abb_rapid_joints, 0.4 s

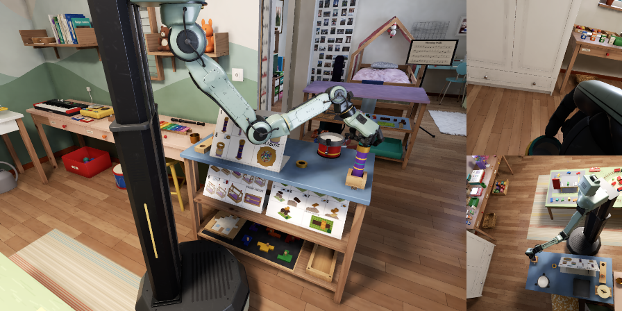R joints -3 31 86 -20 -81 64, 804 -6 202, 30 24 -92, 56 -83 -3, 22, tips 21 27 129, 23 83 131, 8 54 76, -13 52 68. Torso joints 650. Base. Camera 109 -903 665, 12 88 -46, 99 -15 -2
MoveAbsJ [-3.3,31.1,85.5,-20.5,-80.6,64.2], vmax, fine, tool0;
g_MoveTo 22.2;
Set_thumb [20.8,27.4,129.5];
Set_index [22.8,83.1,130.7];
Set_middle [8.3,54.2,76.0];
Set_ring [-13.3,52.0,67.6];
Set_torso [649.8];
Set_base [0.0,0.0,0.0];

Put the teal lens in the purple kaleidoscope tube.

MoveAbsJ [-3.1,30.6,85.5,-19.6,-78.9,65.2], vmax, fine, tool0;
g_MoveTo 6.8;
Set_thumb [21.8,33.4,126.5];
Set_index [23.8,75.5,127.8];
Set_middle [8.3,54.3,76.0];
Set_ring [-13.3,52.1,67.7];
Set_base [0.3,0.0,0.0];
